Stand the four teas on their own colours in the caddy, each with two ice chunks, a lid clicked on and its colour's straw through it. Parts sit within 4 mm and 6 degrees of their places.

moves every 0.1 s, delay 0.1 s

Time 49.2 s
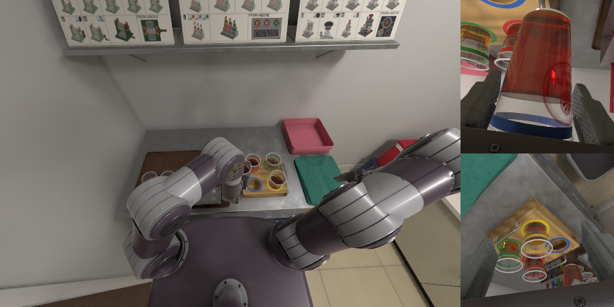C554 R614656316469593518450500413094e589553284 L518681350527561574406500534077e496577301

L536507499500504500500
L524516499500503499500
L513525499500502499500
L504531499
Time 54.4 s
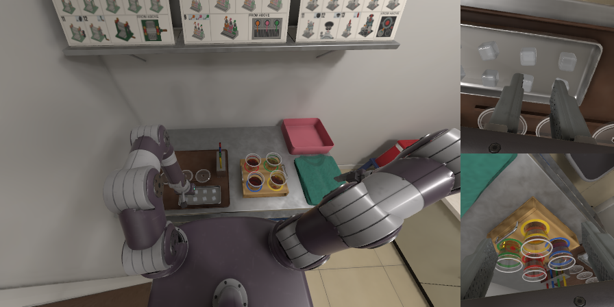C554 R614656316469593518450500413094e590553284 L441711330502600509400502500031e440584324

L483502498495498501500
hold
hold
hold
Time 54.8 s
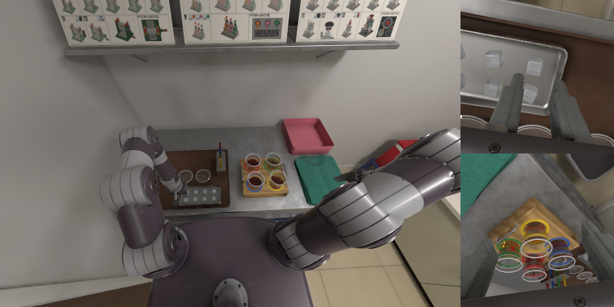C554 R614656316469593518450500413094e590553284 L433713329501600500400501496031e434586324

hold
L499499499
L500503500500500500500
L501511502
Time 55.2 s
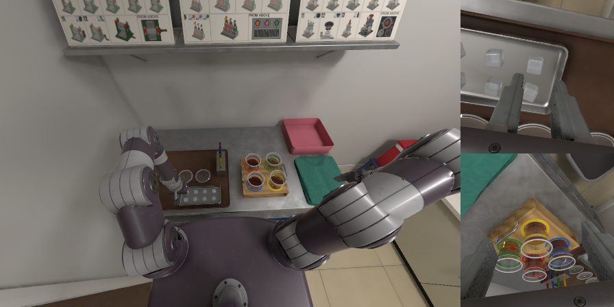C554 R614656316469593518450500413094e590553284 L433713329500600500400501496031e434586324

L502519503
L502524503
L501524502
L500519500
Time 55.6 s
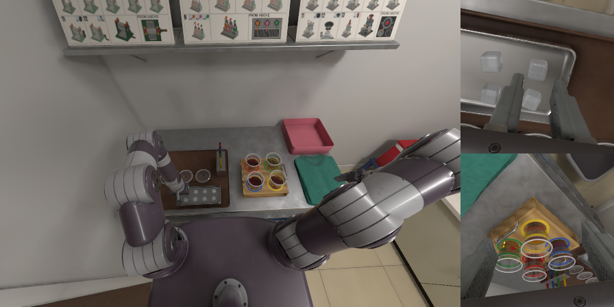C554 R614656316469593518450500413094e590553284 L434720331500600500400500496031e434593326

L500513499
hold
hold
hold
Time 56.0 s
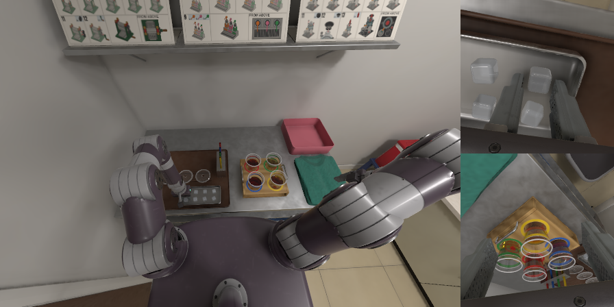C554 R614656316469593518450500413094e590553284 L434726331500600500400500496031e435599327

hold
L499499499500500500486
hold
hold
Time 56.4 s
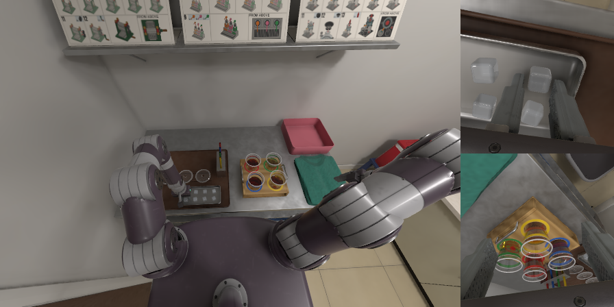C554 R614656316469593518450500413094e590553284 L434726331500600500400500496021e435599327

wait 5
L500500499
hold
hold
hold
L500487499
L502475499
L512470501500501500500
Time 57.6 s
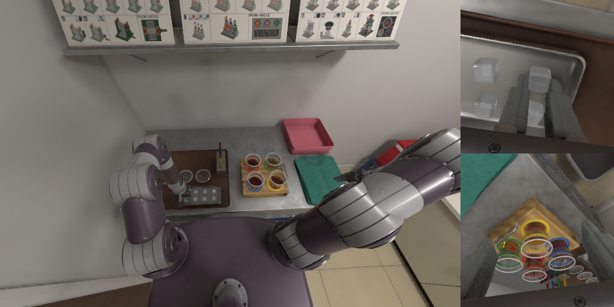C554 R614656316469593518450500413094e590553284 L434726331500600500400500496021e435597326

Re500501500 L524471503500502500500e523472503
Re500502500 L537475505500504500500e534476506
L547480506500505500500
L551482507500505500500
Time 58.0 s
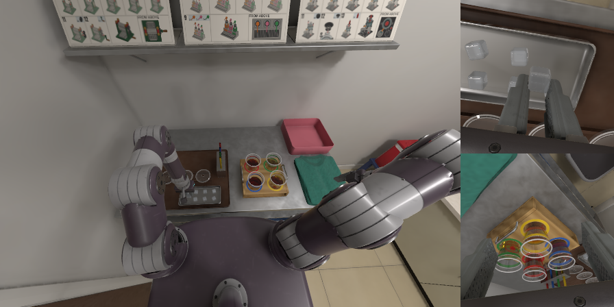C554 R614657316469593518450500413094e590553284 L444713333500600501400500499021e444586327

L551481508500505499500
L551481508499506499500
L551481508499506500500
L551481509500505500500
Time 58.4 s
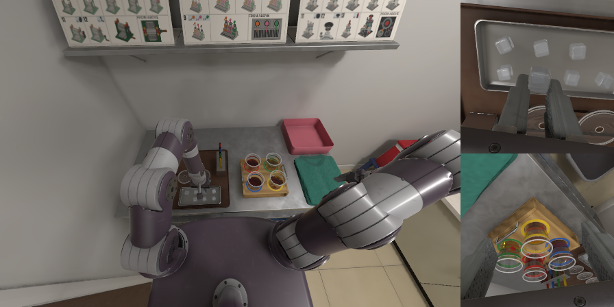C554 R614657316469593518450500413094e589553284 L465705335500600500400500507021e463579325

L551481508500505499500
L551481507500505499500
L551482507500505499500
L552483507500506499500
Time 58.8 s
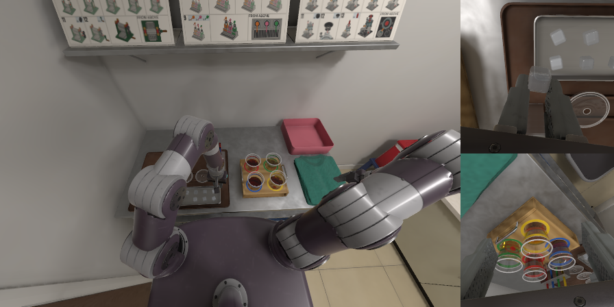C554 R614657316469593518450500413094e589553284 L486698339499600500401499514021e478574319

L551485507500506499500
L552486507500505499500
L552487508500505499500
L552489507500505499500
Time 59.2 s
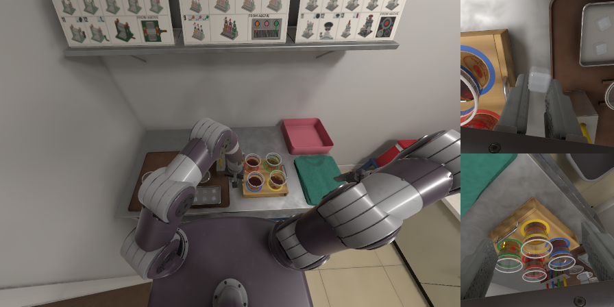C554 R614657316469593518450500413094e589553284 L508691343499600500402499522021e489573315

L551492507500505499500
L543500506500505499500
L534509505500504499500
L520521502
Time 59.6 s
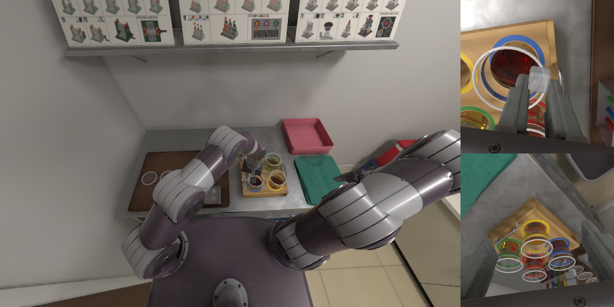C554 R614657316469593518450500413094e589553284 L529689346499600500404499529021e498579312

L509531500501501499500
L502532500
L499526499501500499510
L499516499500500499506
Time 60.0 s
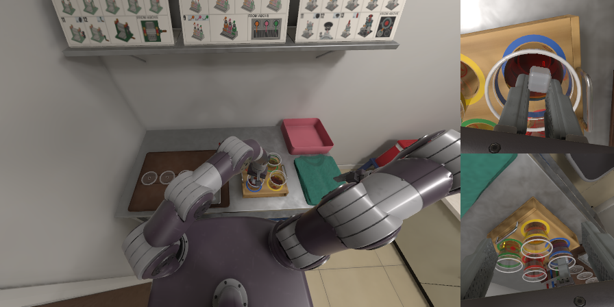C554 R613657316469593518450500413094e589553284 L535700347500600500405500531021e503591314

L499507499500500500500
hold
hold
hold
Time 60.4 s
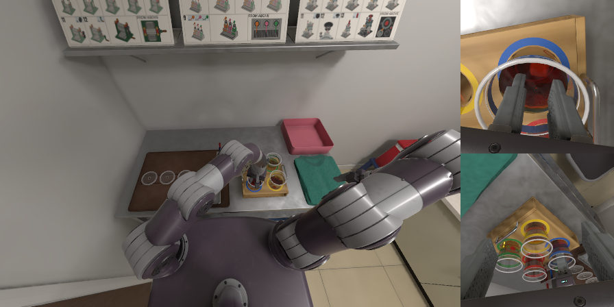C554 R613657316469593518450500413094e589553284 L535705347500600500405500531027e503594315

hold
hold
hold
hold
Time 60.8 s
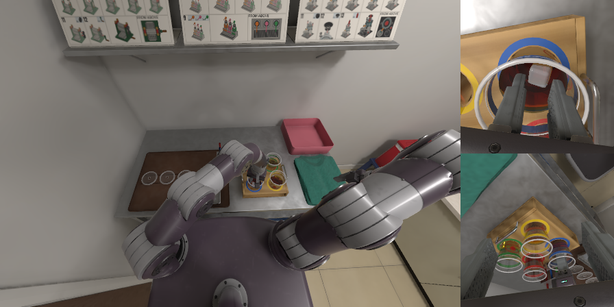C554 R613657316469593518450500413094e589553284 L535705347500600500405500531027e503594315

hold
hold
hold
hold
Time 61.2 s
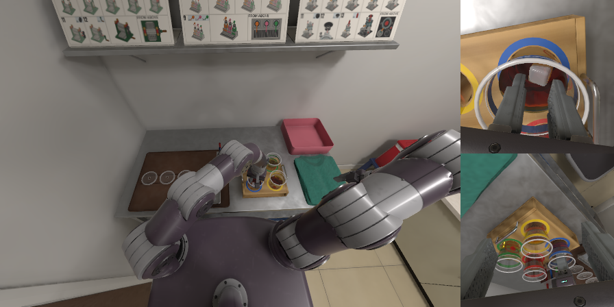C554 R613657316469593518450500413094e589553284 L535705347500600500405500531027e503594315

hold
hold
L499487499
L499474499
